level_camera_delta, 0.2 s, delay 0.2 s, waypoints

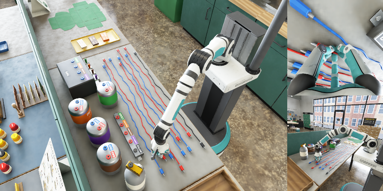R 89 1269 586, 0 100 0, -17 0 98, 13, tips 0 -13 147, 11 -3 146, 10 12 147, -10 11 147, -19 -6 147. Base. Camera 1285, 0 78 63, 100 0 0

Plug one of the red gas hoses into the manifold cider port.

R501504500500500499498t500521486i477508481m481475478r520476478l531510479 B500500500
